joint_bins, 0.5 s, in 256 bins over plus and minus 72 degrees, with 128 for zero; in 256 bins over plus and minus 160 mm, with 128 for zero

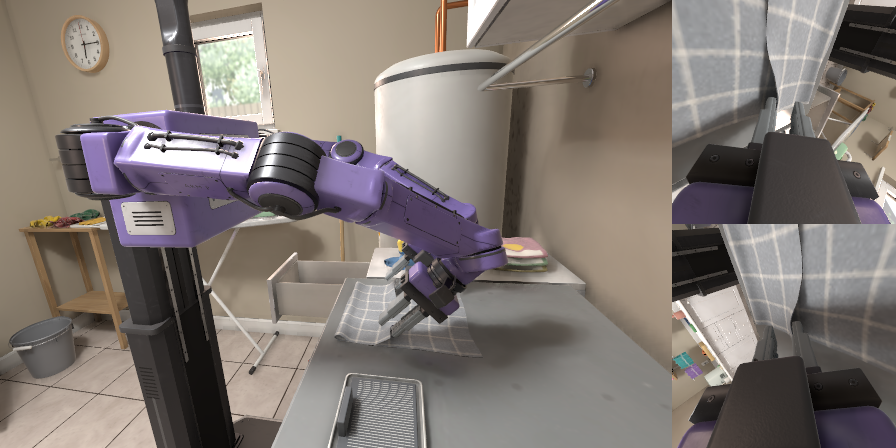R joints 87 4 49 43 6 -124 -19, 482 -109 887, -70 1 -72, 72 -1 -70, 23. L joints 86 -1 47 37 11 -127 -18, 484 87 887, -70 2 -71, -71 1 70, 22. Torso joints 805. Base. Camera 508 -629 1222, -22 94 -25, 98 21 -6

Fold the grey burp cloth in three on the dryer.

130 125 128 121 129 125 127 63 129 125 128 118 129 124 128 59 128 128 128 128
